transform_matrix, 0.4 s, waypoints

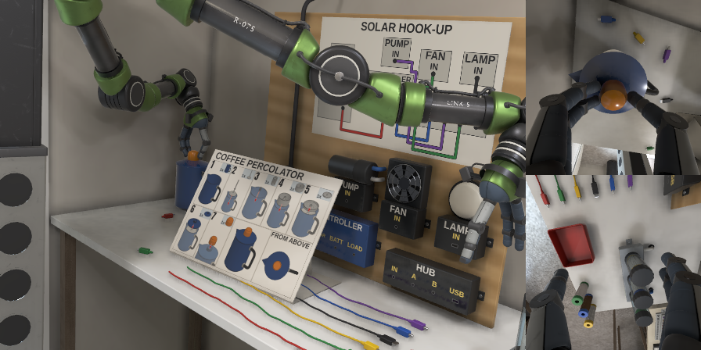R 545 -692 1064, 1 2 -100, 100 4 1, 126, tips 0 -75 146, 12 74 147, -12 74 147. L 612 457 1007, 0 0 -100, 28 -96 0, 36, tips 0 28 145, 12 -26 147, -12 -25 146. Base. Camera -375 -1247 1382, 59 78 -22, 81 -59 7
right matrix: -0.040 0.999 0.010 0.545 0.999 0.040 0.015 -0.692 0.015 0.011 -1.000 1.064; gripper: 0.126; thumb: 0.000 -0.075 0.146; index: 0.012 0.074 0.147; middle: -0.012 0.074 0.147
left matrix: 0.961 0.277 -0.002 0.612 0.277 -0.961 -0.001 0.457 -0.002 0.000 -1.000 1.007; gripper: 0.036; thumb: 0.000 0.028 0.145; index: 0.012 -0.026 0.147; middle: -0.012 -0.025 0.146
base: 0.000 0.000 0.000

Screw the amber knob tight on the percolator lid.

right matrix: -0.041 0.999 0.004 0.544 0.999 0.041 0.027 -0.693 0.026 0.006 -1.000 1.064
left matrix: 0.411 0.912 -0.003 0.610 0.912 -0.411 0.005 0.456 0.003 -0.005 -1.000 1.007; gripper: 0.049; thumb: 0.000 0.033 0.145; index: 0.012 -0.033 0.147; middle: -0.012 -0.032 0.146
